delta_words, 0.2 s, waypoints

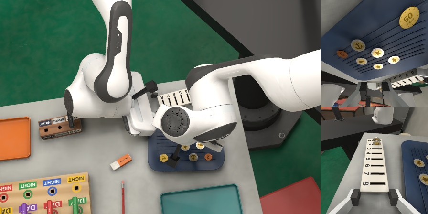R -72 1443 687, 82 53 22, 26 0 -97, 49. L 31 1399 574, 16 94 29, -88 0 48, 24. Camera 1465, -4 90 42, 100 4 0

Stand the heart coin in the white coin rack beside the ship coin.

R down 1 tipaway 0 close 8 L right 9 down 1 away 22 tipnear 5 cw 7 tipleft 3 close 6
